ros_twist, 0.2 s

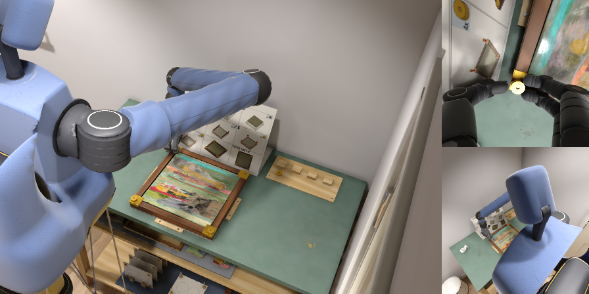R 713 -79 44, 0 -1 -100, -98 -20 0, 24, tips 0 -24 159, 15 23 160, -15 22 160. Base. Camera -646 -862 1571, 66 28 -70, 43 -90 5

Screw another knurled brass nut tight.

twist: {linear: {x: -0.001, y: 0.008, z: -0.002}, angular: {x: 0.00, y: 0.00, z: 1.84}}
gripper: {position: 0.024}
thumb: {thumb_x: 0.000, thumb_y: 0.000, thumb_z: 0.000}
index: {index_x: 0.000, index_y: 0.000, index_z: 0.000}
middle: {middle_x: 0.000, middle_y: 0.000, middle_z: 0.000}
cmd_vel: {linear: {x: 0.000, y: 0.000}, angular: {z: 0.00}}
